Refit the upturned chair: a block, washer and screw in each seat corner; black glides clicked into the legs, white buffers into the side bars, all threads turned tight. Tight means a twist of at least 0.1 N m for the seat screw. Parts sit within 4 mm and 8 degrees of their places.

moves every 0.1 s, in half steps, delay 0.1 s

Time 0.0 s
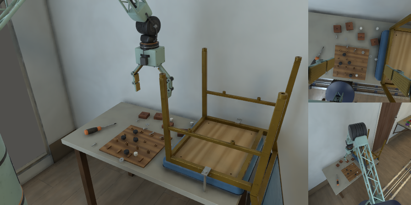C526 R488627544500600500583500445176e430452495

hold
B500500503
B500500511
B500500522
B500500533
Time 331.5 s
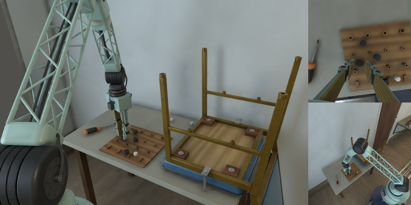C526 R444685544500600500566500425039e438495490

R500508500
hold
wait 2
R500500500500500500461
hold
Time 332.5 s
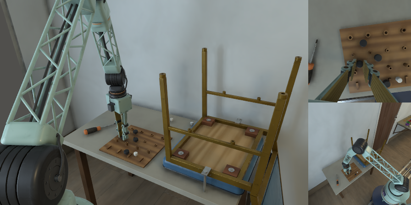C526 R444686544500600500566500425026e438496491

hold
hold
R500482500
R503462497500502500500
R515440489499508501500
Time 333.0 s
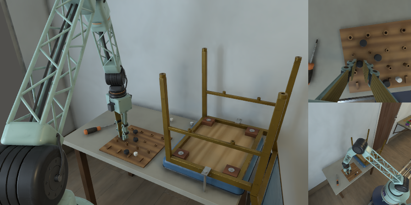C526 R444685544500600500566500425025e438495491

R531428477497518506500
R551420461494530508500
R567420449491540511500
R576422444488544511500
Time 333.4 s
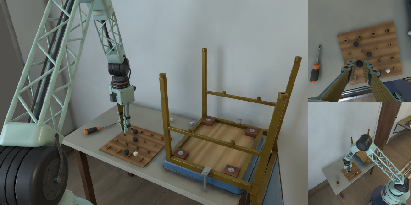C526 R449672541498600500559501419025e443483481

R575422442487544509500
R573420443486544508500
R575420442486544508500
R576420444483544508500
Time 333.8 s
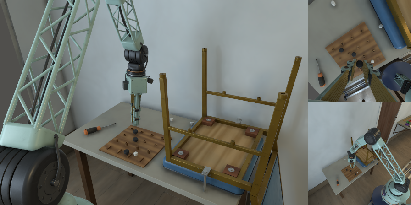C526 R467652527489599496525499403025e456472466

R576422444483544508500
R576422444481542506500
R575420442483542505500
R575420442481542504500
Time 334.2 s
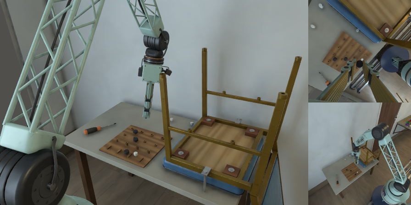C526 R483635515481598491492489401025e466463452

R576422441479542503500
R577424442479542503500
R577428439480544502500
R578428437480544499500
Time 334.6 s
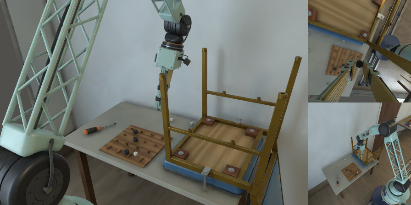C526 R499617502474596487462477411025e474457439

R578430434480542496500
R579434432480542496500
R579436430480542494500
R579438430482542492500
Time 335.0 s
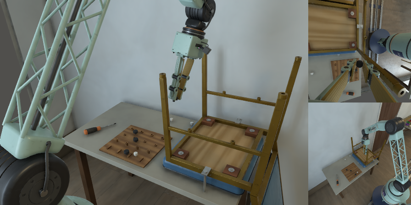C526 R516602488470594485434468431025e480453427

R579440427483542491500
R579442424483542488500
R581446423485542487500
R580450421486544485500
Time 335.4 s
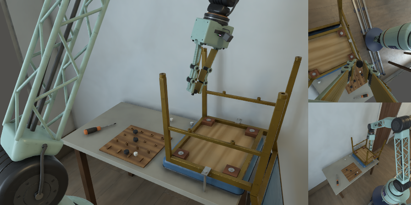C526 R533589472470594486414467460025e483449415

R581452420488544484500
R581456417489544483500
R581458414492544483500
R581462414494544481500
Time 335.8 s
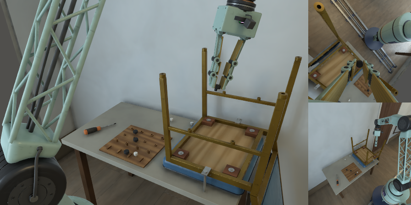C526 R551578455476596489403475494025e484445403

R583464413495544480500
R581468411497544479500
R580472410500544476500
R576476414502542476500
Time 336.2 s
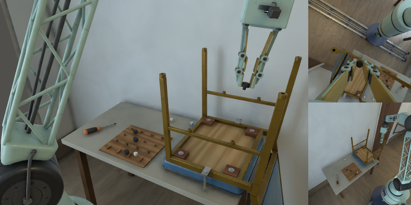C526 R566571438483598493404485523025e484442391

R568478421504538478500
R552486441501528483500
R533490462500518489500
R516496482499508493500
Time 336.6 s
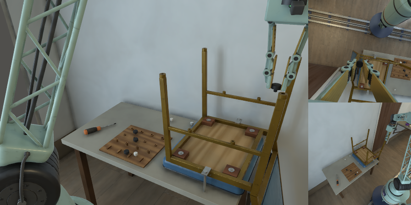C526 R582565420497600501415497552025e481439381

hold
R501502501
hold
hold
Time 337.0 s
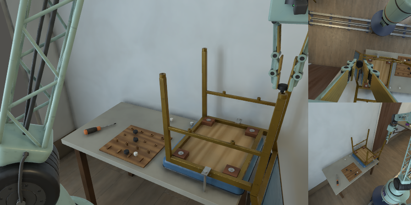C526 R584565417500600500417500555025e480438380

hold
R507502510
R513504520
R516508523
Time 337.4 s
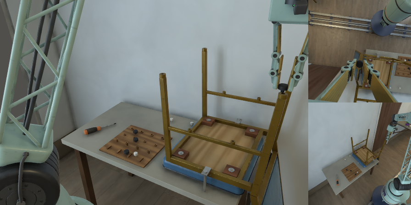C526 R585565418500600500417500555025e481439380

R515508519
R509506513
R504508507
R500508503
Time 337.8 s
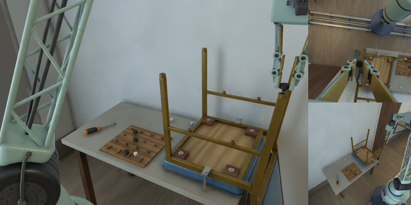C526 R588567422499600500417499555025e485441383

R500508500
R500508500
R500508500
R500506500
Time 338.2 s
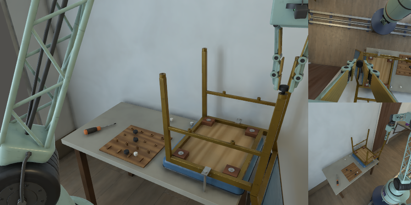C526 R588568423500600500417500555025e485441383

R500504500
R500504500
hold
hold
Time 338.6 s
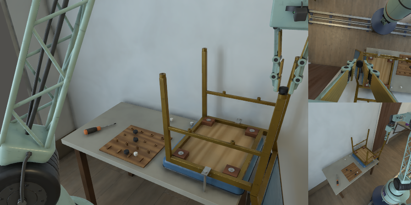C526 R588570423500600500417500555025e486441383

hold
R500504500
R500510500
R500514500
R500512500
